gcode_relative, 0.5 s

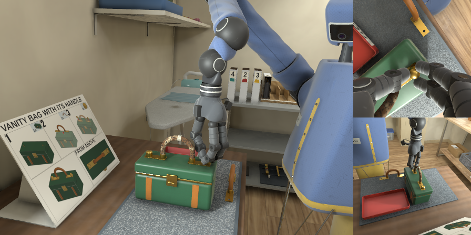R 492 257 165, -1 1 -100, -65 76 1, 6, tips 0 -15 175, 15 14 178, -15 13 177. Camera 497 1051 496, 10 -96 -27, -99 -12 5

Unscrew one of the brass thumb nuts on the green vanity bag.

G91 G1 X0.1 Y-0.4 Z0.2 A-0.2 B-0.1 C-7.0 S15.5
M100 (thumb) 0.0 -10.0 2.6
M100 (index) 0.0 9.9 2.5
M100 (middle) 0.0 8.0 1.4
